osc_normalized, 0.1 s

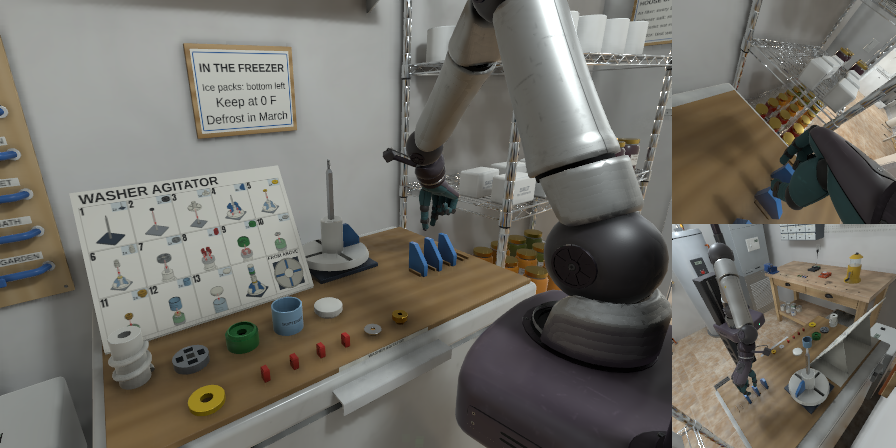R 483 -283 118, 9 3 -100, 13 -99 -2, 13, tips 15 27 124, 15 67 126, 6 44 74, -10 40 66, -21 39 60. Base. Camera -32 487 432, 71 -63 -33, -67 -74 -4

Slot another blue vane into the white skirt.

[-0.041, -0.031, -0.007, -0.001, -0.052, -0.081, 0.73, 0.000, 0.000, 0.000, 0.000, 0.000, 0.000, 0.000, 0.000, 0.000, 0.000, 0.000, 0.000, 0.000, 0.000, 0.000, 0.000, 0.000, 0.000]
